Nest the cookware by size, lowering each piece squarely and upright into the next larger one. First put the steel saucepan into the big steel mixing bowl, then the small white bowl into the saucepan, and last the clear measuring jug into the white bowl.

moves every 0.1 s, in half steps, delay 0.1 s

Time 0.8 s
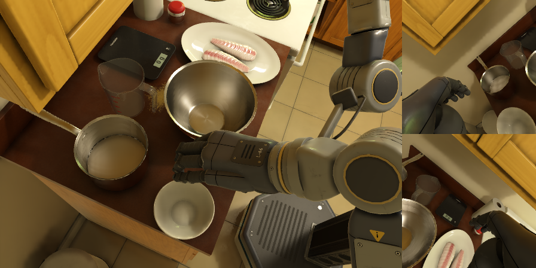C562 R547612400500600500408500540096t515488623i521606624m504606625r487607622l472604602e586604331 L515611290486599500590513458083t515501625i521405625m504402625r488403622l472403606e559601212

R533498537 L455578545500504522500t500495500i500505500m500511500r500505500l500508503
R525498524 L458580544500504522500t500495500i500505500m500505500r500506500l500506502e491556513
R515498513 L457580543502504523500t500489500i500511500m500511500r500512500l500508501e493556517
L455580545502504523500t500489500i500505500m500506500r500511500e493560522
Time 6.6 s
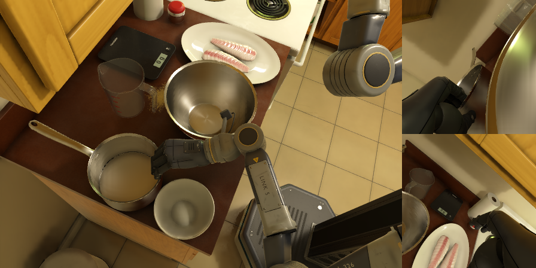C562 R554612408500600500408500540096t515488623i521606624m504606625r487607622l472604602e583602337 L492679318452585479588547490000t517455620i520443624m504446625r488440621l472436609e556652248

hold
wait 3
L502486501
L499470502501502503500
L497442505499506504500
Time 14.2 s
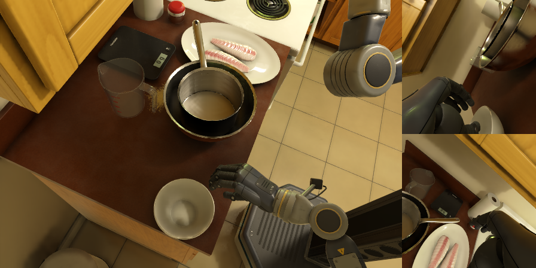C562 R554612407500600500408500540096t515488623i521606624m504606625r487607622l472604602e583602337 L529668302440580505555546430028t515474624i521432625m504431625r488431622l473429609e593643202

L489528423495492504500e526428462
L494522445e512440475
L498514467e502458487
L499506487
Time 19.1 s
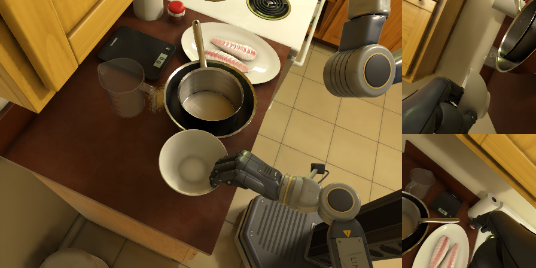C562 R554612407500600500408500540096t515488623i521606624m504606625r487607622l472604602e583602337 L525653305434576499556548432000t518458621i520444623m506449624r488447620l473446608e567627209

L522476604501514503500e423514603
L522490607502514501500e437514605
L523496605502514501500e450512603
L525496606501514503500t501465478m500514491l501501500e458508602
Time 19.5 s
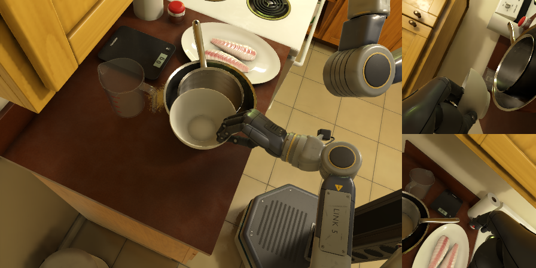C562 R554612407500600500408500540096t515488623i521606624m504606625r487607622l472604602e583602337 L529648328435576506549548427000t518458621i520444623m506449624r488447620l473446608e550630231

L524500601501514503500e471506596
L521510591502512501500e483508583
L517518572503508502500e491510559
L511520544
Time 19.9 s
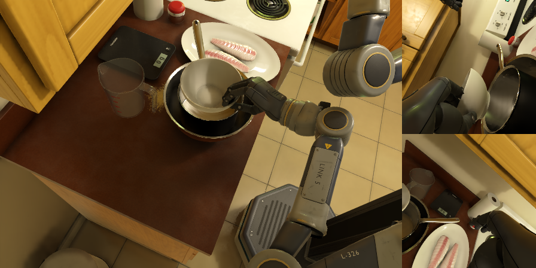C562 R554612408500600500408500540096t515488623i521606624m504606625r487607622l472604602e583602337 L533649347436576511542547423000t517458621i520444623m503449624r488447620l473445609e543631253

L507514519
hold
L504498498
hold
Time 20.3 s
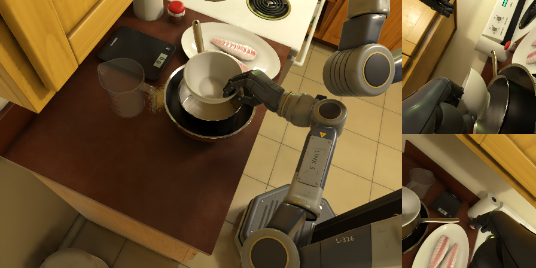C562 R554612408500600500408500540096t515488623i521606624m504606625r487607622l472604602e583602337 L535653356435575513540548422000t517458621i520444623m503449624r488447620l473445609e543633258

hold
L500502500498504499500
L498508499495508497500t501465478r500503499l500502499
L494518494491514496500
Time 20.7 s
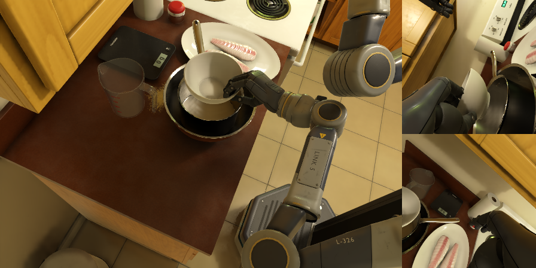C562 R554612408500600500408500540096t515488623i521606624m504606625r487607622l472604602e583602337 L535654356436576514539547421000t517458621i520444623m503449624r488447620l473445609e543633258

L493528493486520493500
L491534492482522488500
L493534493481522485500
L498526496478512483500e487454498
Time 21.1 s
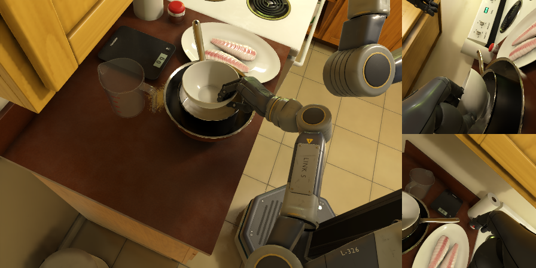C562 R554612408500600500408500540096t515488623i521606624m504606625r487607622l472604602e583602337 L533660355444581513531536412000t517458621i520444623m503449624r488447621l472446609e543629251

L503518499475504480500
L504514505475500480500t500466479r501504498
L500514507476498482500
L499514509478500485500
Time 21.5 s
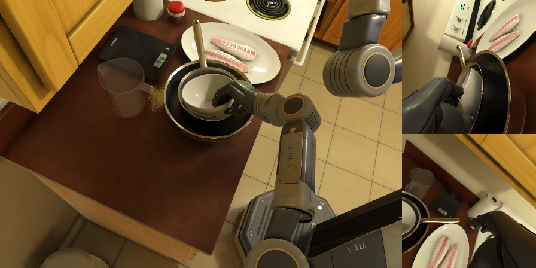C562 R554612408500600500408500540096t515488623i521606624m504606625r487607622l472604602e583602337 L533666354457590500530514406000t516458621i520444623m502449624r488447621l472445609e540620254

L500514507483500489500
L499510504488500492500
L501508503492500494500t499473486i500516493m502511493r500503499
L502502501495500497500t499490496i500506498m501504498r500501500l500501500
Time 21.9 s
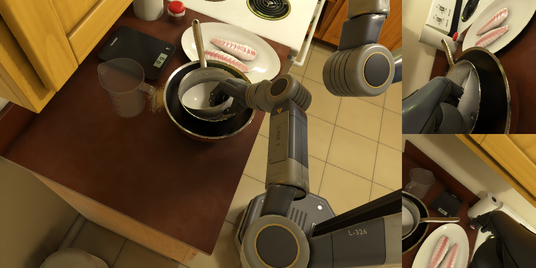C562 R554612408500600500408500540096t515488623i521606624m504606625r487607622l472604602e583602337 L532669356466593487530497405000t516458621i520444623m502449624r488447620l472445609e538616261

L503498499t500501500i500499500m500499500r500499500l500499500
Lt500501500i499498500m500498500r500498500l500498500
Lt500502500i500498500m500498500r500497500l499497500
Ll500498500
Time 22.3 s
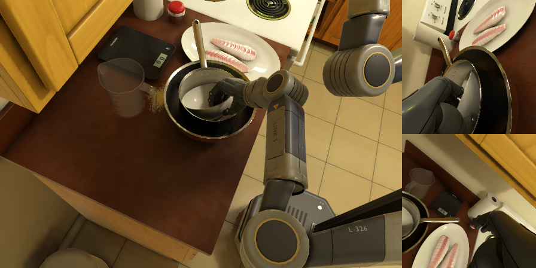C562 R554612408500600500408500540096t515488623i521606624m504606625r487607622l472604602e583602337 L532670356468593484530494405000t516460621i520442624m501447625r488446621l472444609e538616262

Lt500504500i500497500m500497500r500497500l500496500
L501498503t500504500i500497500
L500494507t500507500i500495500m500494500r500494500l500495500
L500488507t499510502i500496501m500491500r500493500l500493500
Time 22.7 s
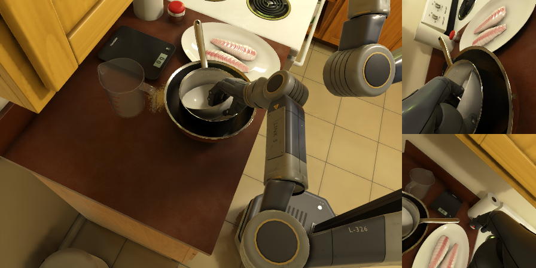C562 R554612408500600500408500540096t515488623i521606624m504606625r487607622l472604602e583602337 L532670356468593484530494405004t516461621i520439624m502445625r487443621l471441609e538616262

L501484506t499512503i501495502m501491501r500493501l500492500e498488506
L502480501t499511503i501498501r500495501l501495500e498482503
L504476498t499505502m502497501l501497500
L503474495t500499500m501498500r500498500
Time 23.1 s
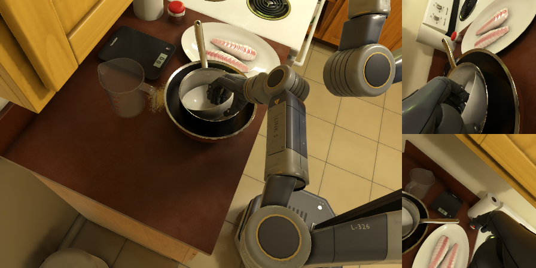C562 R554612408500600500408500540096t515488623i521606624m504606625r487607622l472604602e583602337 L532667357468593484530495405025t515474624i521433625m502435625r487435621l472432609e538613263

L503474495t500496500i500499501
L504484498t500496500
L503494499t500498500
L503498499
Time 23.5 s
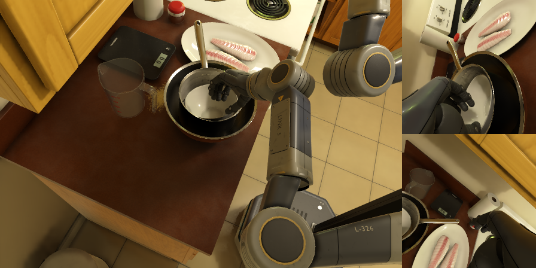C562 R554612408500600500408500540096t515488623i521606624m504606625r487607622l472604602e583602337 L532662356468593485530495405027t515474625i521433626m504433625r487432622l473430609e538611263

hold
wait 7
L506508499493500496500
L508514498488498492500
L504514501484498492500
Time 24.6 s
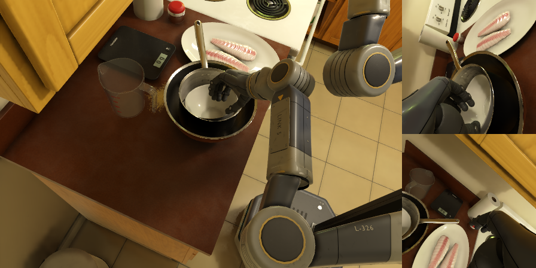C562 R554612408500600500408500540096t515488623i521606624m504606625r487607622l472604602e583602337 L532663356469594483530492405026t515473625i521433626m504432625r487432622l473430609e538611263

L501514503484500492500
L499512504492500494500
L499510504
L499510504
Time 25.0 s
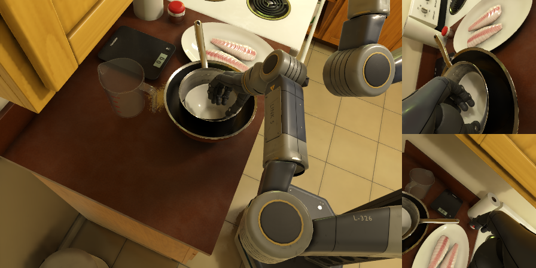C562 R554612408500600500408500540096t515488623i521606624m504606625r487607622l472604602e583602337 L532666356475593473530481407026t515473625i521433626m504432625r487432622l473430609e538611268

L499510504
hold
hold
hold
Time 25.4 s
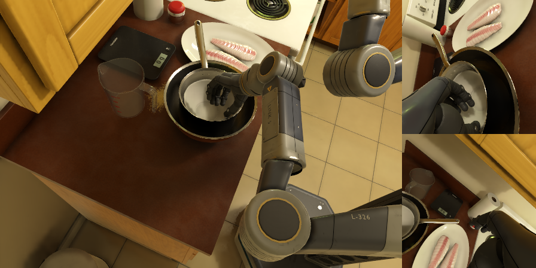C562 R554612408500600500408500540096t515488623i521606624m504606625r487607622l472604602e583602337 L532668357475593473530481407026t515473625i521433626m504432625r487432622l473430609e538612269

L500488500
L496476499t500501500
L474466502503498502500e498482492
L451462505508498503500r500499500l500499500e498480492
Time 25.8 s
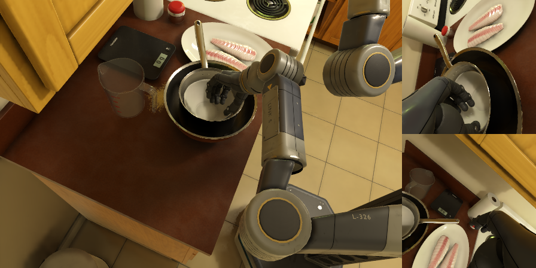C562 R554612408500600500408500540096t515488623i521606624m504606625r487607622l472604602e583602337 L531666357475593473530482407026t515473625i521433626m504432625r487432622l473430609e538611269

L430470508511496505500
L414480510513494506500t500501500i500499500m500499500
L407484510514494507500
L408486511514494507500l500499500e501508498
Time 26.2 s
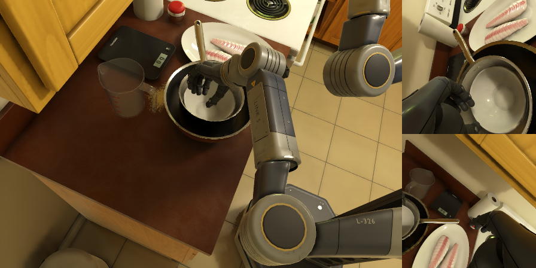C562 R554612408500600500408500540096t515488623i521606624m504606625r487607622l472604602e583602337 L516659359473594479534489407027t515474625i521432626m504432625r487431622l473430609e538609267

L408486511514494507500e501506506
L410486512514494507500m501499500r500499500e502508508
L410488512514494507500e502508516
L410488512513496509500
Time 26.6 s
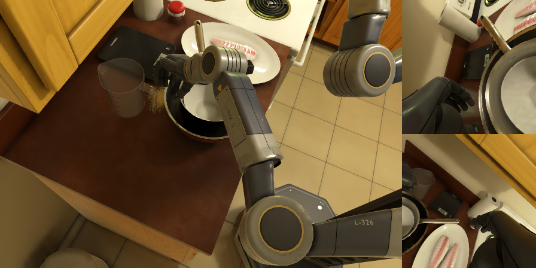C562 R554612408500600500408500540096t515488623i521606624m504606625r487607622l472604602e583602337 L495657362469594488539501408029t515475625i521432626m504431625r487431622l473429609e538611268

L417498512510496507500
L430510508507498504500
L452512506
L475510505
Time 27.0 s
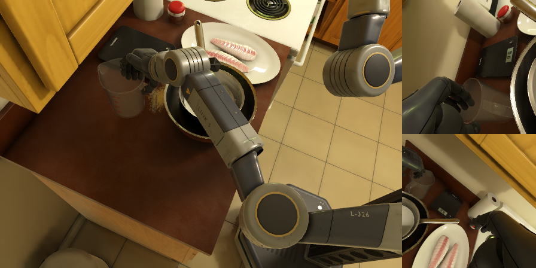C562 R554612408500600500408500540096t515488623i521606624m504606625r487607622l472604602e583602337 L476656365466594494541510409029t515475625i521432626m504431625r487430622l473429609e539613274

L491504503
hold
hold
hold
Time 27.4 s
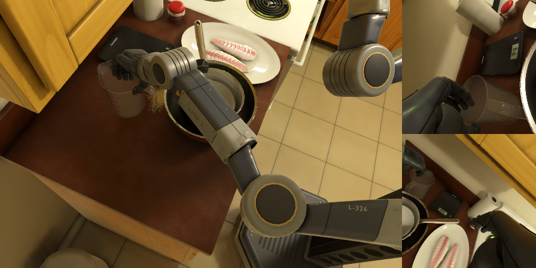C562 R554612408500600500408500540096t515488623i521606624m504606625r487607622l472604602e583602337 L472658365465594495541510409029t515475625i521432626m504431625r487430622l473429609e539614277

L503510499
L504524501m500501500r500501500l500501500
L503540502502498501500
L503550502t500496500i500504500m500504500r500504500l500504500e503518509
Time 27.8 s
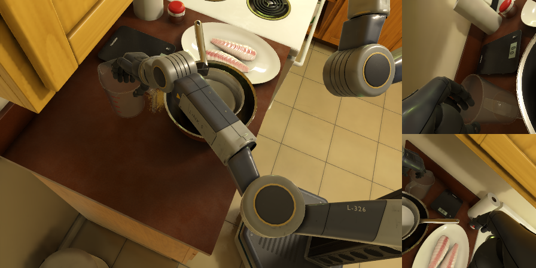C562 R554612408500600500408500540096t515488623i521606624m504606625r487607622l472604602e583602337 L472662366465593495541510409029t515475625i521432626m504431625r487431622l473429609e539616277

L503544502t501493499i500505499m500502500r500504500e505516511
L503530502t502479494i499513496m500505498
L504514501t500494498i500505498m500502499
Lt501488496i500507498m500505499
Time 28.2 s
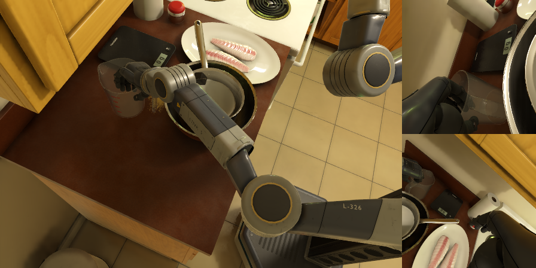C562 R554612408500600500408500540096t515488623i521606624m504606625r487607622l472604602e583602337 L472671366465593495541511410008t516462622i520441623m504436624r487435622l473433609e540619278

Lt499511503i501493502m500500501
Lt499507503i500494502m500501501r500504500l500504500
Lt499510503m500503501r500505500
Lm500504500r500505500l500504500
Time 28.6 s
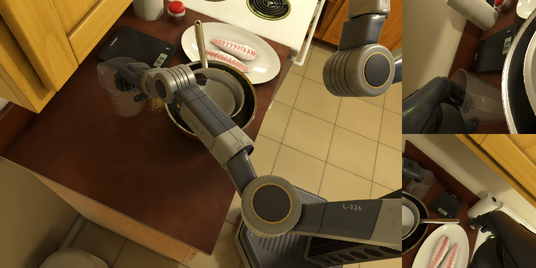C562 R554612408500600500408500540096t515488623i521606624m504606625r487607622l472604602e583602337 L472671366465593495541511410016t515468624i521436625m504437625r487437622l473435609e540620278

Lm500505500r500505500l500504500
Lm499505500r500505500l500504500
Lm500505500r500505500l500504500
Lm500505500r500506500l500504500
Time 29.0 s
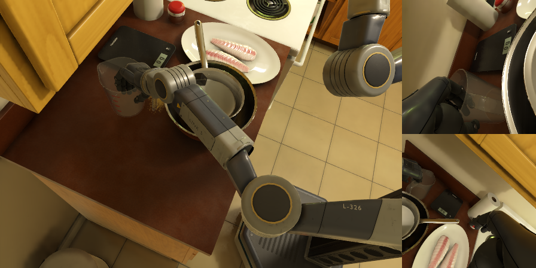C562 R554612408500600500408500540096t515488623i521606624m504606625r487607622l472604602e583602337 L472671366465593495541511410017t515471624i521436625m504443625r487443622l473439609e540620278

Lt500498500m500503500r500501500
Lt502479493i500510497m500504497r501502499l500502500
Lt505461482i499521493m501509495r501502499l500502500
Lt507455471i499526488m501512492r501507497
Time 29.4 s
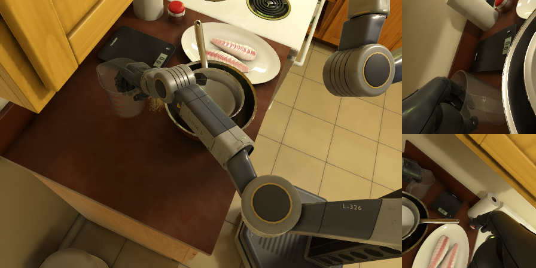C562 R554612408500600500408500540096t515488623i521606624m504606625r487607622l472604602e583602337 L472671366465593495541511410000t516460622i521442624m504448624r488446622l473444609e540620278

Lt505464476i499521490m501514492r501507497
Lt504465477i500522489m500516492r501507497l500501500
Ll500501500
Lm502514492
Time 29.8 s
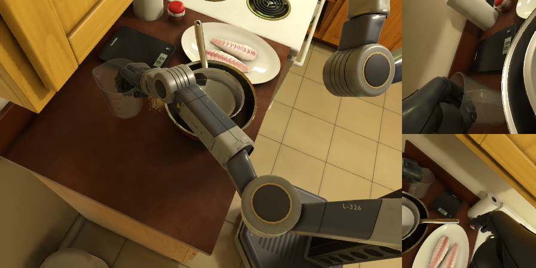C562 R554612408500600500408500540096t515488623i521606624m504606625r487607622l472604602e583602337 L472671366465593495541511410000t518456621i519444623m503449624r488450620l473445609e540620278

Li501523489r500504498
hold
hold
hold
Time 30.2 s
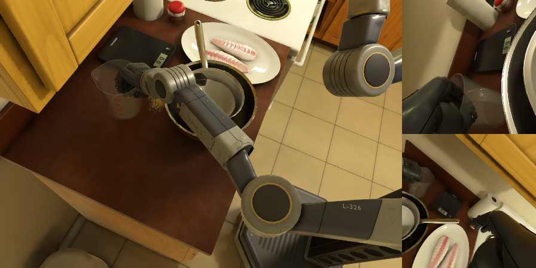C562 R554612408500600500408500540096t515488623i521606624m504606625r487607622l472604602e583602337 L472671366465593495541511410000t518456621i519444624m505450624r488451620l473446609e540620278

L503496499
L503494499
Lt501465477i501523488r501503499
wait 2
L504484498
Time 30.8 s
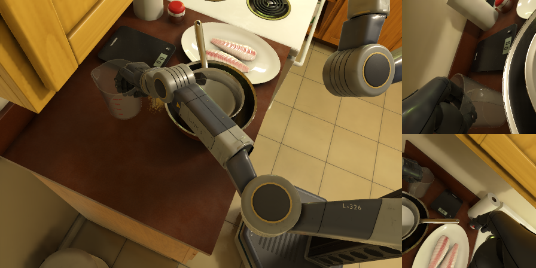C562 R554612408500600500408500540096t515488623i521606624m504606625r487607622l472604602e583602337 L471670366465593495541511410000t518456621i519444624m505449624r488450621l473446609e540620278

L504468498
L503442499
L506418502
L514402500t500466478m501514491e493452500
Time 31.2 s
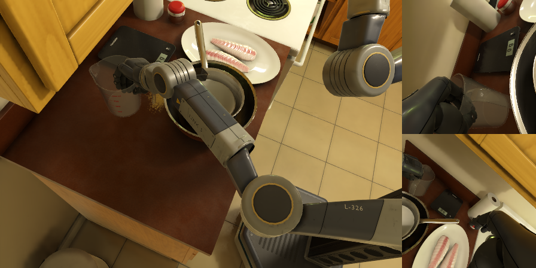C562 R554612408500600500408500540096t515488623i521606624m504606625r487607622l472604602e583602337 L471664366465593495542511410000t518456621i519444624m505449624r488450621l473446609e540617278

L524398497501500498500e494446491
L539402492
L556412492
L574430490
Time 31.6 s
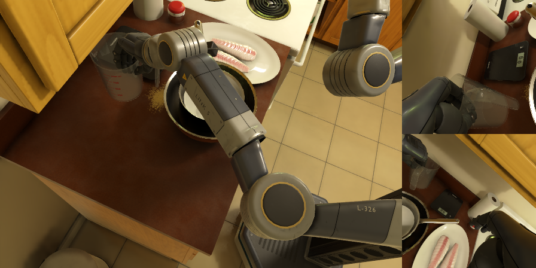C562 R554612408500600500408500540096t515488623i521606624m504606625r487607622l472604602e583602337 L476643366465594495541511410000t518456621i519444624m503450624r488451621l473446609e538606274

L588448487e498468467
L598466487t499466478i501524487m502514491e500474464
L604482486e500484471
L605494487e501488477
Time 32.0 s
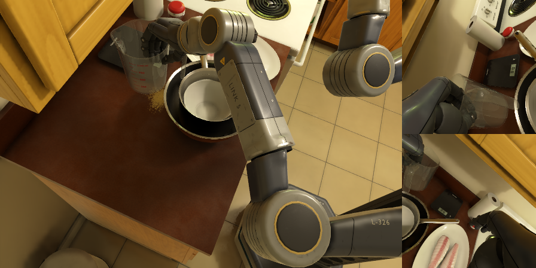C562 R554612408500600500408500540096t515488623i521606624m504606625r487607622l472604602e583602337 L494631363465594496541511410000t517456621i519444624m504450624r488451621l473446609e538599266

L605498487e502488479
L605500487e502488487
L605500487e502486497
L597510488
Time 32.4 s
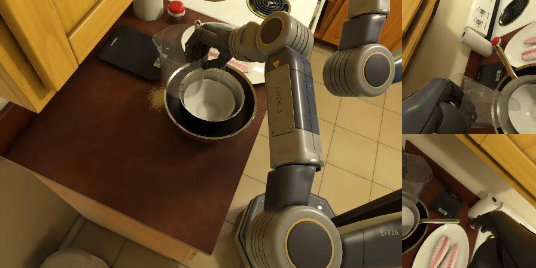C562 R554612408500600500408500540096t515488623i521606624m504606625r487607622l472604602e583602337 L517630360465594496541511410000t518456621i520444624m505449624r488450621l473446609e538596261

L583518491
L558522493t498466478i500523487
L531520497
L514512500
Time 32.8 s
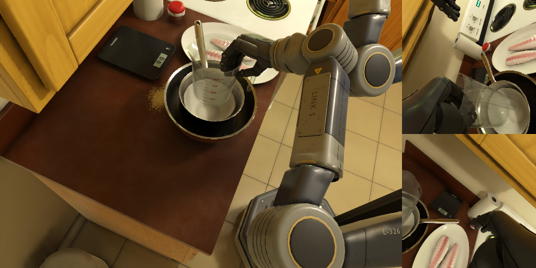C562 R554612408500600500408500540096t515488623i521606624m504606625r487607622l472604602e583602337 L534633357465594496542511410000t518456621i520444624m505449624r488450621l473446609e538596261

hold
Lt497467479
hold
hold
hold
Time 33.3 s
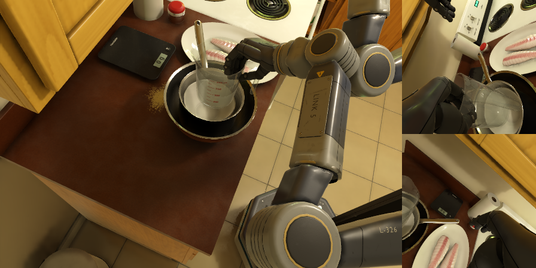C562 R554612408500600500408500540096t515488623i521606624m504606625r487607622l472604602e583602337 L536635357466594495542511410000t517457621i520444624m505449624r488450621l473446609e538596262

L501500498
hold
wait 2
L504502498502502501500t496467479m501516490
L502506497502508501500
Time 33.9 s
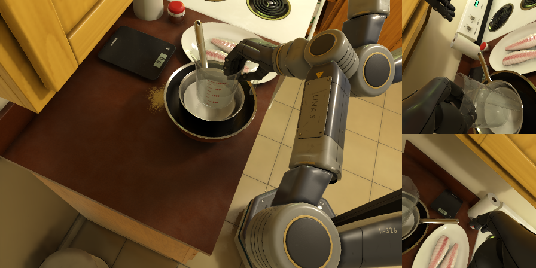C562 R554612408500600500408500540096t515488623i521606624m504606625r487607622l472604602e583602337 L536636357466594496541511410000t517457621i520444624m505449624r488450621l473446609e538597262

L499514490503516502500e501514467
L497520486505522503500
L497526486506524506500
L501532488504520505500
